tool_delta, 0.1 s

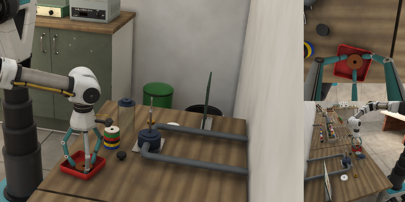R -180 722 1056, 0 100 0, -67 0 -75, 56, tips 0 -33 199, 30 18 199, -30 18 200. Base. Camera 739, 2 41 91, 100 -5 0

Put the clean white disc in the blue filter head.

R500500500500500500504t500496500i502501500m498501500 B500500500
